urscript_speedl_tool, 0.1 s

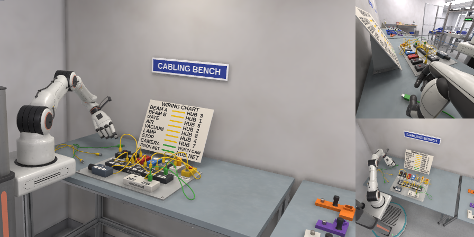R -341 611 2038, 48 86 16, 33 0 -94, 13, tips 24 42 155, 25 91 156, 9 62 105, -14 57 94, -30 56 84. Base. Camera 671, 1 22 97, 100 -6 0

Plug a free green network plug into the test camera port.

speedl(in_tool([-0.024, 0.000, 0.072, 0.00, 0.00, 0.00]), a=5)
rq_move(231)
set_thumb([0.000, 0.000, 0.000])
set_index([0.000, 0.000, 0.000])
set_middle([0.000, 0.000, 0.000])
set_ring([0.000, 0.000, 0.000])
set_little([0.000, 0.000, 0.000])
set_base([0.000, 0.000, 0.00])
